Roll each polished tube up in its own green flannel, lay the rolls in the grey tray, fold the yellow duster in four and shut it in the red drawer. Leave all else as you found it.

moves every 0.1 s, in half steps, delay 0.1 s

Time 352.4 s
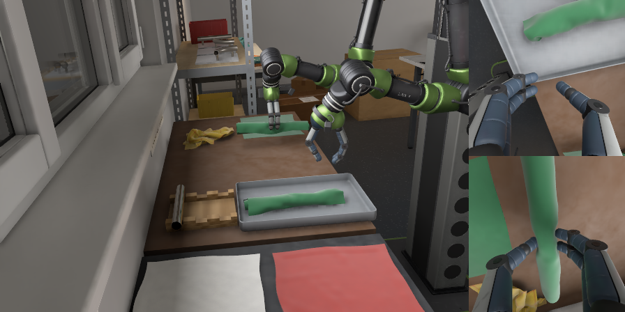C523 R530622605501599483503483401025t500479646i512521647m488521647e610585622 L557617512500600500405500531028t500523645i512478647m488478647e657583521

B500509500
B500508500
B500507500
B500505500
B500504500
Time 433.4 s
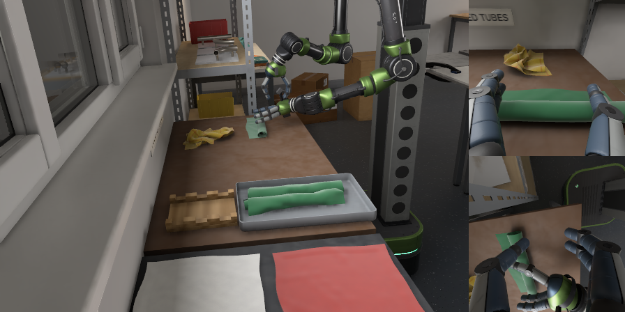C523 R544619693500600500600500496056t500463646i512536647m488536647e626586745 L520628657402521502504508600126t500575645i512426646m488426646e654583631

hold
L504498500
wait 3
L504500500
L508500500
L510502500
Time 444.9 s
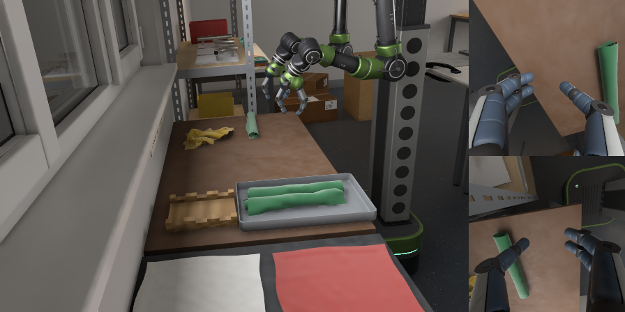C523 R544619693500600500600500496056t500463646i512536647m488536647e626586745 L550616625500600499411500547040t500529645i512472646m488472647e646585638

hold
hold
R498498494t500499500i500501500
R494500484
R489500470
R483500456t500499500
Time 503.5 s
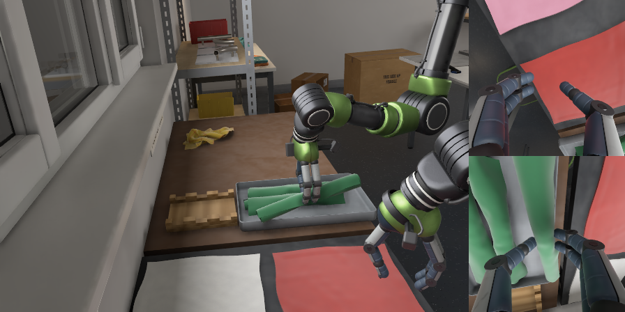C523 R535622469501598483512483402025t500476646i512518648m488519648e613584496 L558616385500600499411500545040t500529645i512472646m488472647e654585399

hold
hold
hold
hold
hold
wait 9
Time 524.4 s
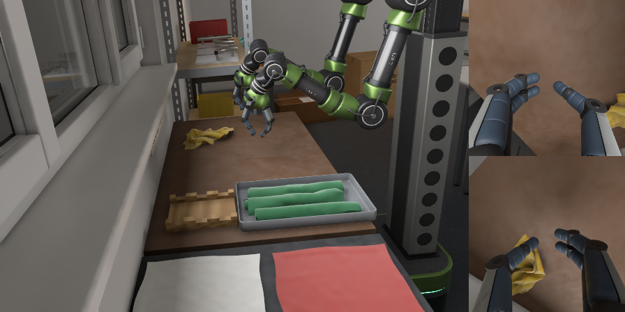C523 R505619658501600500590499457025t500478646i512521647m488520647e594602671 L510619583500600499410501544023t500520645i512480647m488481647e602604571

R399506482500484502500 L392506562
R399504482500484502500 L392506562500498502500
R399504480500484502500 L392504562
R399504480500482502500 L392504562
R399506480498482502500 L392504560502498502500
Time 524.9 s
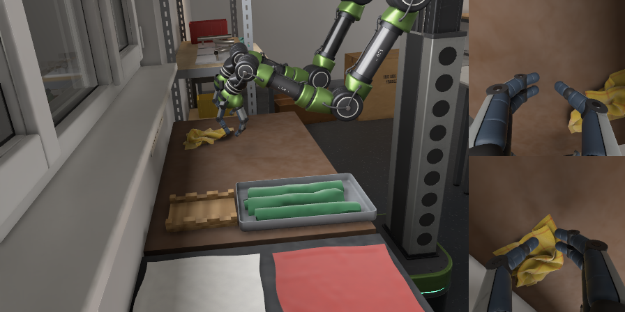C523 R485621654501600500595499467025t500478645i512521647m488520647e579595668 L488621595501600499410501543024t500521645i512480647m488480647e584596576

R399506482498482502500 L392506560
R399504482500484502500 L392506560
R401504482500484502500 L392504558500498502500
R409504483500486502500 L400504556
R420504485498486502500 L412502549500498502500
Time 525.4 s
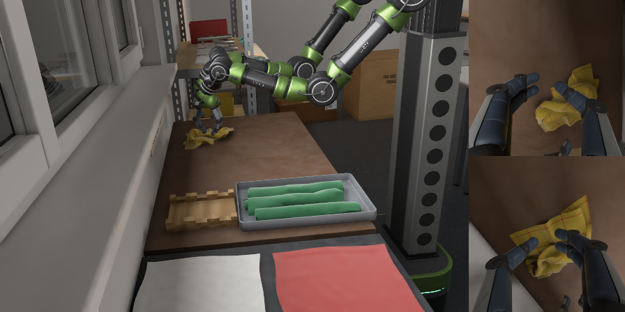C523 R465622651501600500598499478025t500478645i512521647m488520647e564584666 L467622606501600499409501542024t500521645i512480647m488480647e566582582

R438502490 L433502538
R456500492500492502500 L453500526
R476498495 L473500515
hold
hold
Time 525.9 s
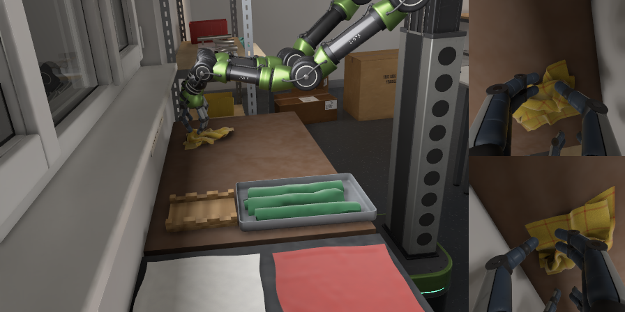C523 R456623649501600500599499483025t500478645i512521647m488520647e557576665 L457623612501600500409501542024t500521645i512480647m488480647e558572586

hold
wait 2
R498504500 L500502500t500501500m500499500
R494510502 L496508502500498500500
R486518503 L488518504
R480526505498500502500 L482526505502496500500
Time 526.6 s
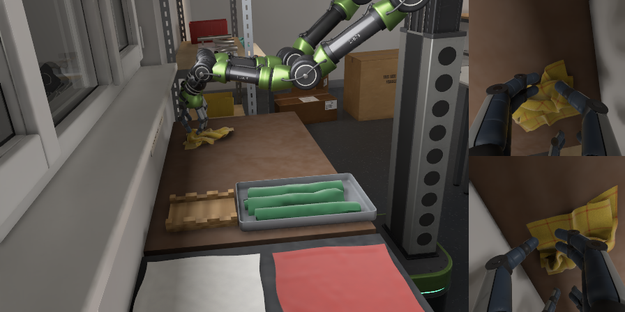C523 R455624649500600500599500483025t500478645i512521647m488520647e556575665 L456624612500600500409500541025t500522645i512480647m488480647e557571586

R478536507 L478534505502494500500
R478540507 L478538505
R484542505 L484540505
R490538504 L490538506500498502500
R496532502 L498532504500498502500
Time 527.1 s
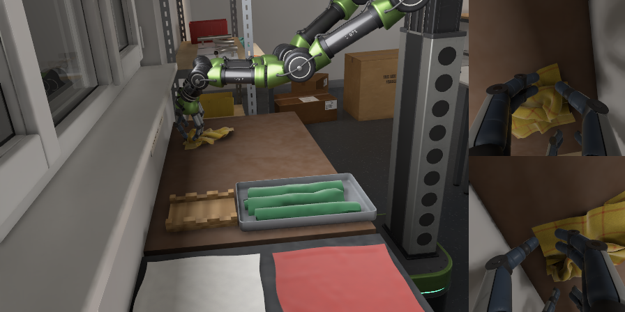C523 R450631650500600499599500483025t500478645i512521647m488520647e553571665 L452631613501600500408500539025t500522645i512480647m488479647e552563587

R500528500 L502528502
R502520500 L504520500
R502514500 L504514500
hold
hold
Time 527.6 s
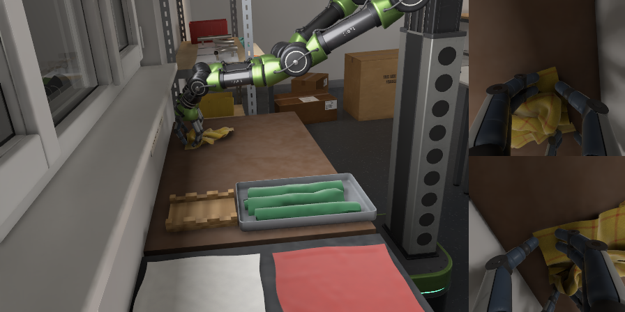C523 R450636650500600499599500483025t500478645i512521647m488520647e552570665 L451636614500600500408500538025t500522645i512480647m488479647e550560588

hold
hold
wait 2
L508494498
hold
R506496500 L510494498
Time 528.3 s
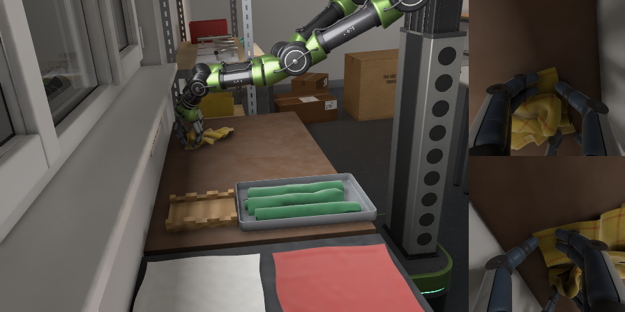C523 R450636650500600499599500483025t500478645i512521647m488520647e552570665 L451636614500600500408500538025t500522645i512480647m488479647e551561588

hold
hold
hold
L504496500
R502498500
R504500500 L504500500
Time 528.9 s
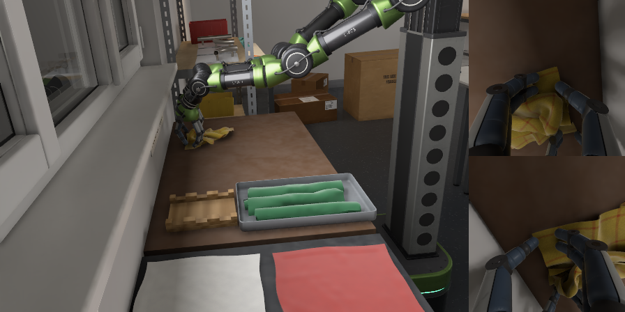C523 R450636650500600499599500483025t500478645i512521647m488520647e552571665 L452636614500600500408500538025t500522645i512480647m488479647e551562588

R506504500 L508506500
R508508500 L510514498
R508512500 L510518498
R506512500 L508518498
R504510500 L508518498
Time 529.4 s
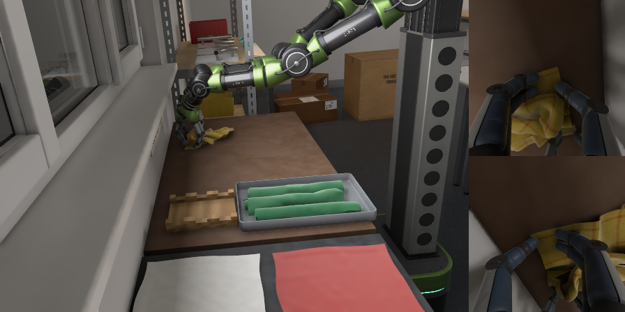C523 R451637650499600499599501483025t500478645i512520647m488520647e553571665 L452637614500600500408499538025t500522645i512480646m488480646e551561588

R504510500 Li500499500
Ri500501500 L506512498
R502508500m500501500
Li500498501m500499502
Ri500502501
Lm500499502
hold
Lt500500501
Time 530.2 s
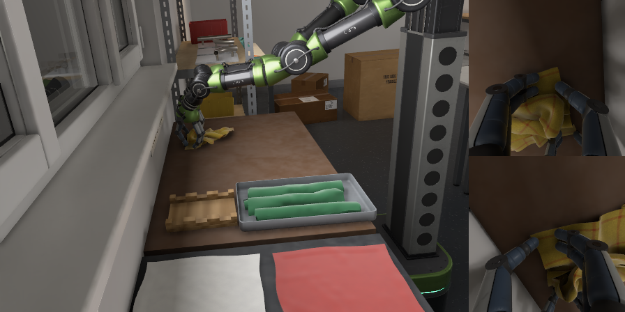C523 R451638650499600499599501483024t500479645i512520646m488520646e552571665 L452637614500600500408500538025t500522646i512480646m488480646e550560588

Ri500502501 Li500498501m500498502
Rt500504501i500497501m500496501 L508510500t500495500i500504500m500504501
R504506500t500504500i500496500m500496500 Lt500494500
Rt500505500m500495500 L508510498t500494500i500505500m500505500
R504506500t500505500i500495500m500495500 L506508498t500495500i500504500m500504500
Rt500505500m500495500 Lt500495500i500504501m500504501
R504504502t500504500i500496500m500495500 Lt500495500i500504500
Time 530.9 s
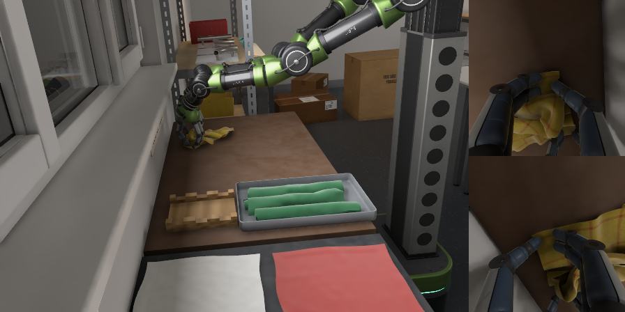C523 R450638650499600499599501483014t500484645i512516646m488515647e552571665 L452637614500600501408499538012t500515646i512485646m488485646e551561588

Rt500505500i500495500m500495500 Lt500495500i500505500m500504501
Rt500505500m500495500 Lt500495500i500505500m500504500
Rt500501500i500497500m500495500 Lt500495500i500505500m500504500
Ri500502500m500495500 Lt500495500i500505500m500504500
Rm500495500 Lt500494500i500505500
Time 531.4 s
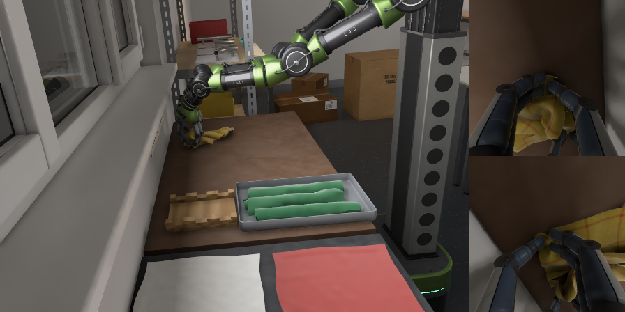C523 R450637650499600499599501483005t500488646i512512647m488508647e553571665 L452637614499600501408499538001t500509646i512492647m488490646e551561588

R504504500i500502500m500495500 Lt500499499i500506499m500505500
Rm500495500 L508510498i500507499
Rt500504499i500498500m500497499 L508510498t500496498i500503498m500501499
Rt500516493i500489496m500489494 Lt500485494i500509496m500508497
Rt500526486i500481492m500481489 Lt500474487i500517491m500516492
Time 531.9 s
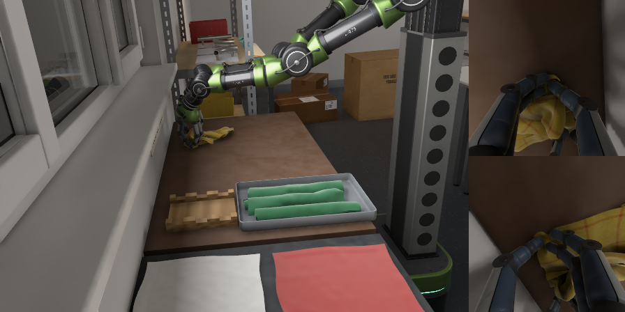C523 R451638650499600499599501483001t500489645i512511646m488504647e553571665 L452637614499600501408499538000t500509646i512493647m488491647e551561588

R504506500t500528483i500479490m500478487 L508508498t500467480i500525486m500523488
Rt500522486m500478487 Li500525486
Rt500519488m500479488
hold
hold
hold
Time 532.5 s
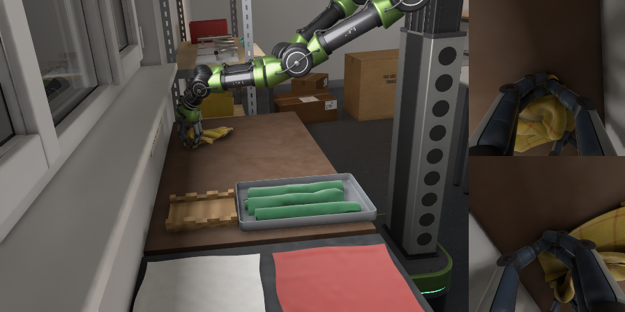C523 R451638650499600499599501483000t500497641i512503642m488501645e553571665 L452637614499600501408499538000t500508646i512493647m488492646e551562588

L508508498
R502506502
hold
hold
R504504500
hold
hold
L508510498
hold
R504506502
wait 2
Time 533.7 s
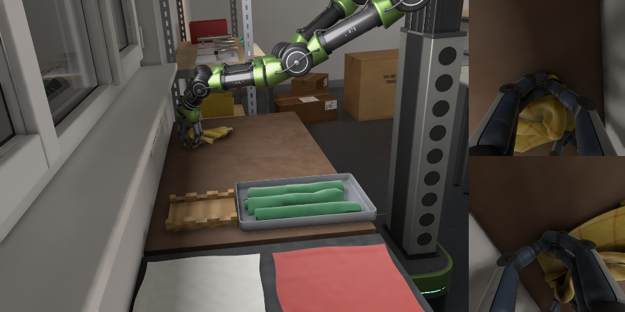C523 R451638650499600499599501484000t500497641i512503642m488501645e553571665 L452637614499600501408499538000t500508646i512493647m488492646e551561588

hold
R504502500 L508508498
R504500500 L508504498
R504494500 L510500496
R506488502 L510494496
R506480502 L510486496
R508470502 L512476494
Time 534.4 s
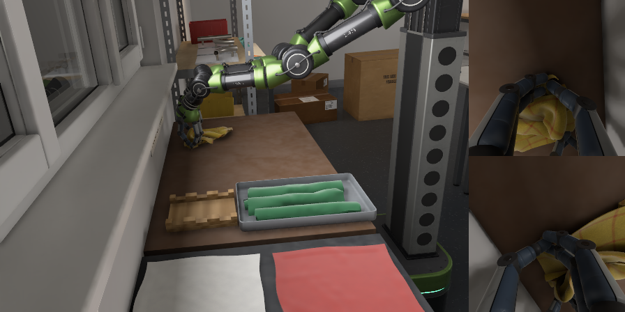C523 R451637650500600499599500484000t500499640i512503642m488499644e553572665 L452637614500600500408500538000t500508646i512493647m488492646e552564588

R510462502 L512466490
R512456502 L517460487
R516452503 L519454483
R516450503 L519452481
R514462503m500483490 L515462485
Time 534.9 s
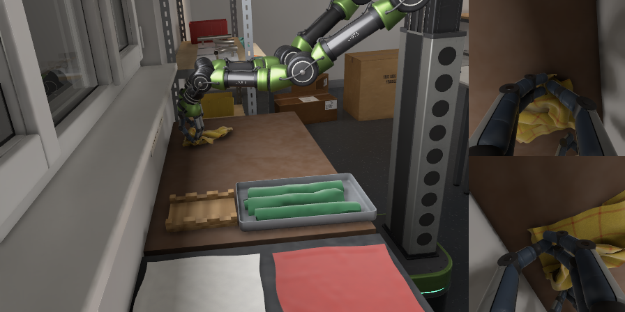C523 R453629651499600499599500483000t500499640i512503642m488499644e556575666 L455630612500600500408499538000t500508646i512493647m488492646e556570586

hold
hold
Rt500517490i500488494
Rt500511493i500493497m500488493
Rt500506497i500498499m500493496
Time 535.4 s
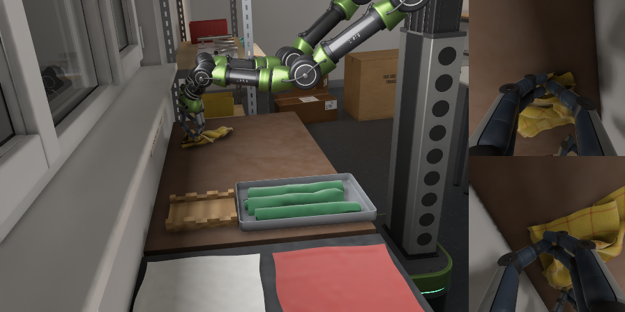C523 R453627651500600499599500483000t500499640i512503643m488499644e556576666 L456627610500600500408500538000t500508646i512493647m488492646e557572585

Rt500499500i500502501m500498499
Rt500494503i500507503m500503501
Rt500493503i500507503m500503501
Rm500503501
hold
